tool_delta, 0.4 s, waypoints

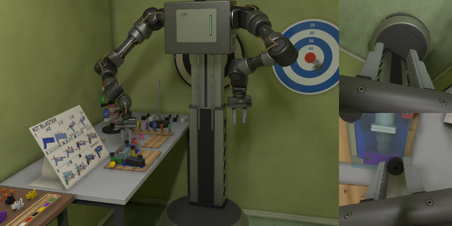R -240 646 1940, 0 100 0, -100 0 -6, 25. L 333 535 1868, 0 100 0, -100 0 -10, 37. Base. Camera 716, -1 25 97, 100 3 0

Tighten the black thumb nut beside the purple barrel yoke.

R500499500500500610490 L500500500 B500500500
